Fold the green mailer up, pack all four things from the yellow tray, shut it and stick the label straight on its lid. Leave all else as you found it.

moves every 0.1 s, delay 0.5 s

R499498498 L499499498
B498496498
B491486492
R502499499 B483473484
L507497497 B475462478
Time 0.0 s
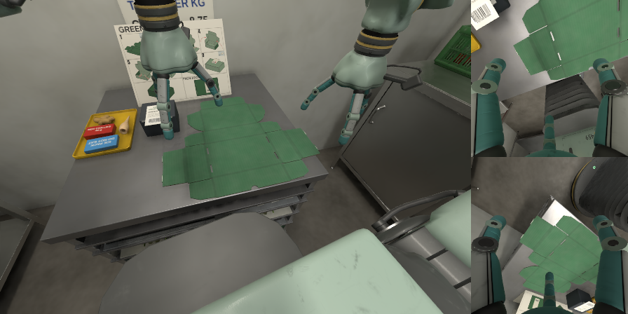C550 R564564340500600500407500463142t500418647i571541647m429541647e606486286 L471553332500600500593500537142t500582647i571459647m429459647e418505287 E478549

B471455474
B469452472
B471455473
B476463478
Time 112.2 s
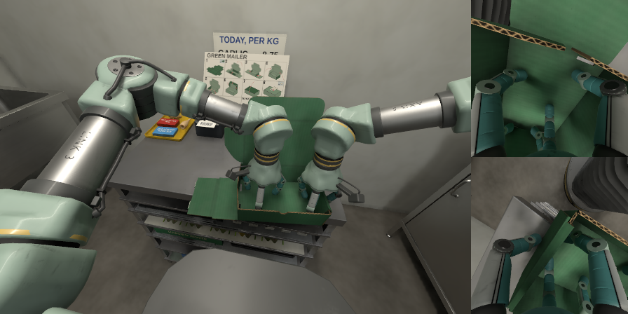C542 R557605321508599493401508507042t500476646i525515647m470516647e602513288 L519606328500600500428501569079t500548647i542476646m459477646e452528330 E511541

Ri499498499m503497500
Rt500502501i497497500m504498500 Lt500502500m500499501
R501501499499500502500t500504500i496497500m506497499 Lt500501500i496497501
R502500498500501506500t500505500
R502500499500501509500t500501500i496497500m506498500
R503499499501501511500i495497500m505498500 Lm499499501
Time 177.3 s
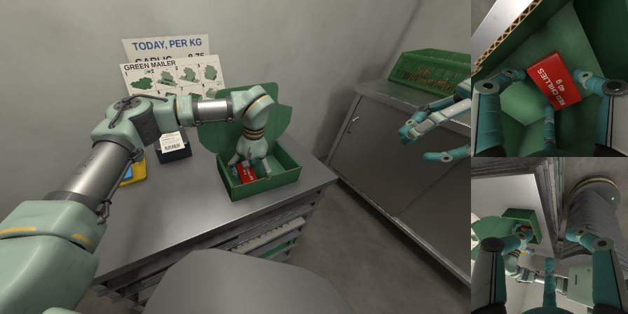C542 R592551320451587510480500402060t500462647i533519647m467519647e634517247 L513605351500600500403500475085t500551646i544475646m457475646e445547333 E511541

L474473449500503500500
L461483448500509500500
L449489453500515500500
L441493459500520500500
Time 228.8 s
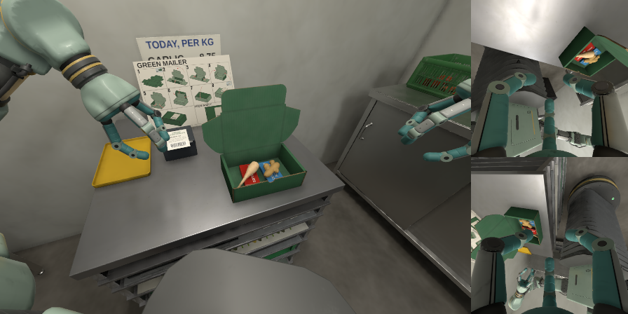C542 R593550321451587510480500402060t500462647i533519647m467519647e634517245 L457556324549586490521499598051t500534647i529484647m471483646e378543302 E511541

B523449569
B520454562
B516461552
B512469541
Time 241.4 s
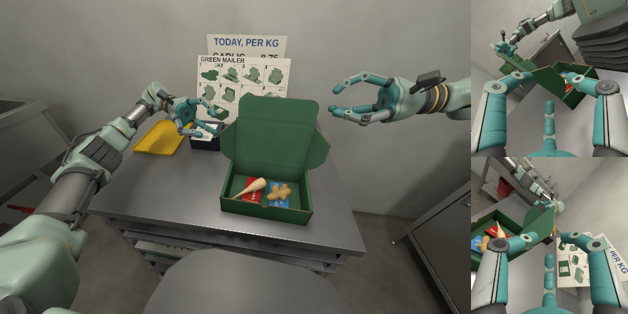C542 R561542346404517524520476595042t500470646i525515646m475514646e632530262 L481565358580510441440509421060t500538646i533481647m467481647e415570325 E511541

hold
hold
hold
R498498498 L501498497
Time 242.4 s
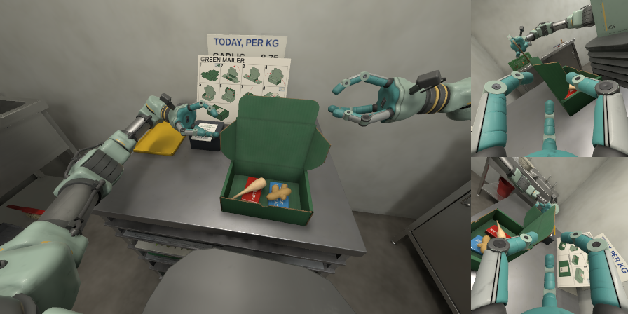C542 R561542346404517524520476595042t500470646i525515646m475514646e632530262 L482567360585498447447495415060t500538646i533481647m467481647e413576323 E511541

R485502503499500500500
R471504506497499501500
R462506508
R462506508
R465505507
R468504506
R477503503
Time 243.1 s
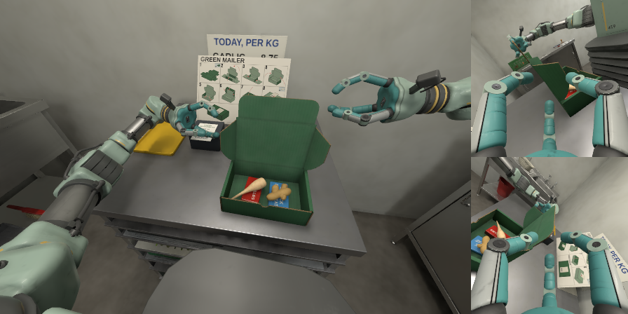C542 R560542346404517524520476595042t500470646i525515646m475514646e632530262 L482567359585498447447495415060t500538646i533481647m467481647e413577322 E511541

hold
hold
hold
R500498499
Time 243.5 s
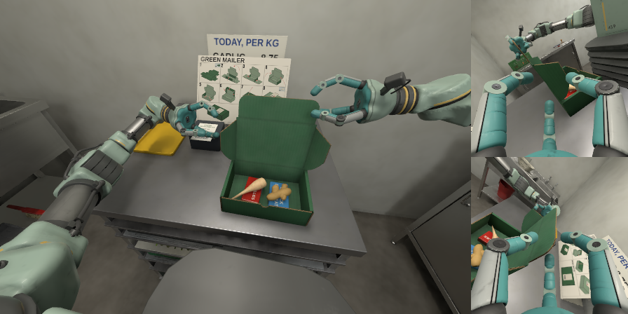C542 R548545349404517523519479596042t500470646i525515646m475514646e628530268 L482567359585498447447495415060t500538646i533481647m467481647e413577322 E511541

hold
Rt500504500i496498500m504498500
R500499498
R500499498501500500500i496498500m504498500
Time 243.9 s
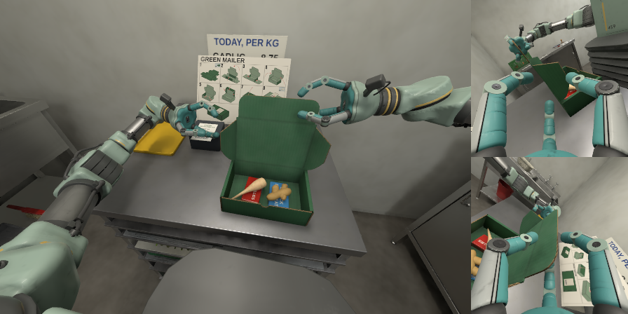C542 R542546350404517523519479596042t500470646i525515646m475514646e627530271 L482567359585498447447495415060t500538646i533481647m467481647e413577322 E511541

R500499497t500504500i496497500m504497500
R500499497501500499500i496497500m504498500
R499499497501500499500t500504500i496497500m504498500
Rt500504500i496497500m504498500
R499499497502500500500t500504500i496497500m504497500
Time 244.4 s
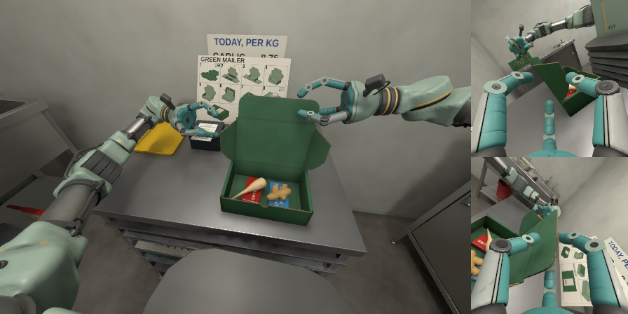C542 R542546350404517523519479596036t500474646i522513646m478513646e626530271 L482567359585498447447495415060t500538646i533481647m467481647e413577322 E511541

Rt500504500i495497500m504497500
R500499497t500504501i495497500m504497500
R500498497501500500500t500504501i495497500m504498500
Rt500504500i495497500m505498500
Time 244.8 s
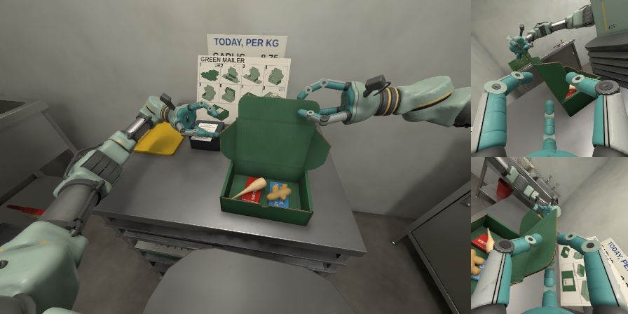C542 R542546349404517523519478596026t500478646i518510647m482511647e627530271 L482567359585498447447495415060t500538646i533481647m467481647e413577322 E511541

R499499497501500499500t500506500i495497500m505498500
R499499497502500499500t500506500i494497500m505497500
R499499497t500500499i494496499m505497500
Rt500499499i494495499m505497500
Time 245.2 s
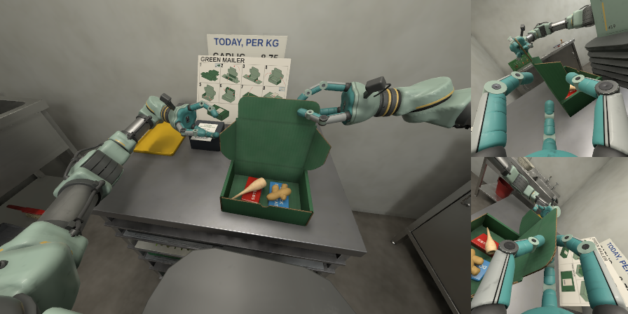C542 R542546349404517523519476595016t500483647i513508647m487507647e627530271 L482567359585498447447495415060t500538646i533481647m467481647e413577322 E511541

R499499496505500498500t500509496i491492494m507495495
R498499493512501495500t500522489i477485481m521488483
R498499489518502493500t500531480i466479466m532483468
R498499488522502491500t500532478i465478462m534482465
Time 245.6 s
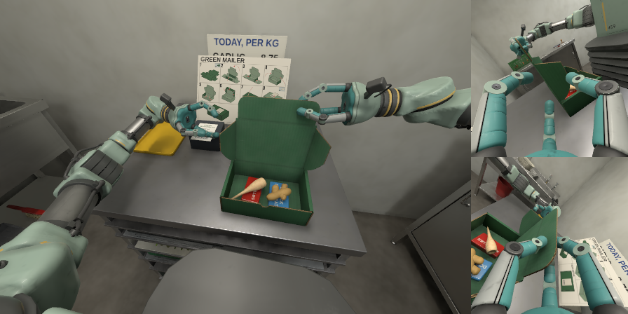C542 R542546349404517523519475595006t500487648i508507648m492505647e627530270 L482567359585498447447495415060t500538646i533481647m467481647e413577322 E511541

R498500487523503490500
R498501488524503490500i467477464
R498503489524504490500
R499504490524504490500
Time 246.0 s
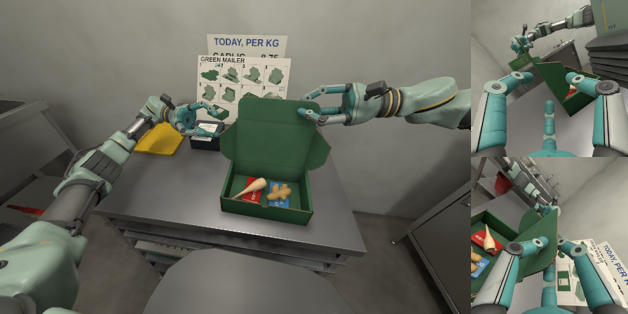C542 R542546347405518525518467593000t500489646i505505647m495502646e628530269 L482567359585498447447495415060t500538646i533481647m467481647e413577322 E511541

R499507490525504490500t500529479
R499511489525503492500
R499517488526501493500
R499523489525501494500
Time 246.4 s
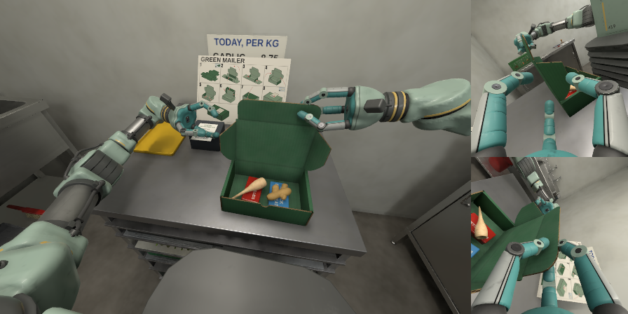C542 R541546344408521533516444581000t500491646i503507646m495502645e631530265 L482567359585498447447495415060t500538646i533481647m467481647e413577323 E511541

R499527491525500494500
R500528493525500494500
R500526495525500495500
R501524497525500495500
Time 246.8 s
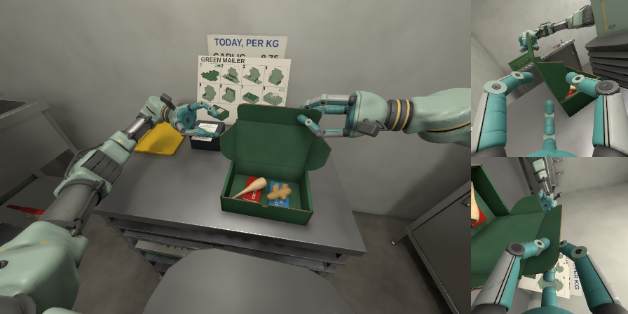C542 R540547341411519542513423562000t500492645i501508646m494503645e634532261 L482567360585498447447495415060t500538646i533481647m467481647e414577323 E511541

R501520498520500496500i465477463
hold
hold
R501504499501500499500
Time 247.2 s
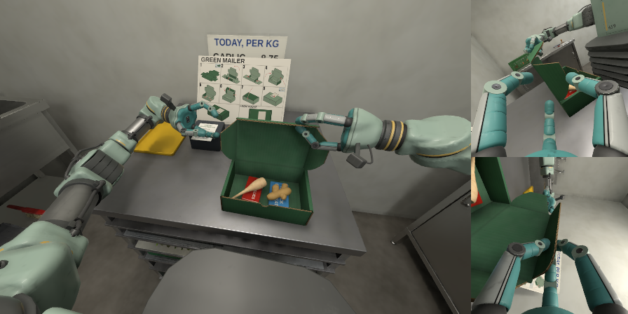C542 R540553339412511546507407537000t500493645i504508647m496506646e637543258 L482567360585498447447495415060t500538646i533481647m467481647e414577323 E511541

Rm530477467
hold
hold
R501497499492500501500t500515491i479487484m517487486
